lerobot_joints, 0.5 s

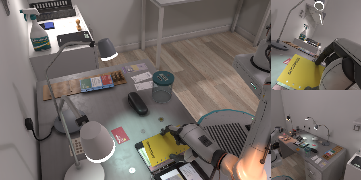R joints -52 71 59 -106 118 107, 646 335 81, 45 -47 -76, 26 -75 61, 48, tips 22 20 176, 21 115 178, 9 63 96, -14 59 86, -31 57 77. Torso joints 506. Base. Camera 841 824 809, -10 -75 -66, -99 14 -1
{"j1.pos": -52.5, "j2.pos": 71.2, "j3.pos": 59.3, "j4.pos": -105.8, "j5.pos": 118.0, "j6.pos": 107.4, "grip.pos": 35, "thumb_x.pos": 21.7, "thumb_y.pos": 19.7, "thumb_z.pos": 176.3, "index_x.pos": 21.4, "index_y.pos": 115.0, "index_z.pos": 178.1, "middle_x.pos": 8.6, "middle_y.pos": 62.5, "middle_z.pos": 96.0, "ring_x.pos": -14.1, "ring_y.pos": 58.6, "ring_z.pos": 85.7, "little_x.pos": -30.7, "little_y.pos": 57.4, "little_z.pos": 77.5, "t1.pos": 506.3, "forward.pos": 0.0, "left.pos": 0.0, "turn_left.pos": 0.0}

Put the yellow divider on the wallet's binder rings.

{"j1.pos": -53.1, "j2.pos": 73.7, "j3.pos": 56.4, "j4.pos": -105.7, "j5.pos": 118.3, "j6.pos": 107.2, "grip.pos": 24, "thumb_x.pos": 21.8, "thumb_y.pos": 23.6, "thumb_z.pos": 176.0, "index_x.pos": 22.0, "index_y.pos": 111.1, "index_z.pos": 178.2, "middle_x.pos": 8.7, "middle_y.pos": 62.5, "middle_z.pos": 96.1, "ring_x.pos": -14.2, "ring_y.pos": 58.6, "ring_z.pos": 85.7, "little_x.pos": -30.2, "little_y.pos": 57.4, "little_z.pos": 77.5, "t1.pos": 506.3, "forward.pos": 0.0, "left.pos": 0.0, "turn_left.pos": 0.0}
